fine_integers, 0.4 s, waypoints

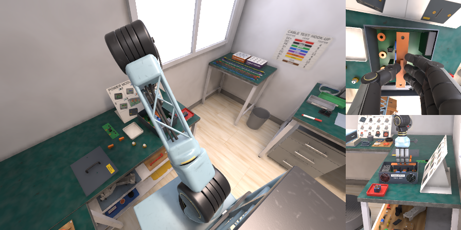R 721 -137 129, 1 -5 -100, 22 -97 5, 7, tips 0 -18 176, 30 12 179, 0 12 178, -30 12 179. Camera 7 159 862, 57 -38 -73, -55 -84 0
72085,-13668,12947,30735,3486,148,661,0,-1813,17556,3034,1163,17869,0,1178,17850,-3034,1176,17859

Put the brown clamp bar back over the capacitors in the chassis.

71962,-13751,12625,30733,3479,164,0,0,472,16500,3034,-51,17307,0,-62,17313,-3034,-96,17318
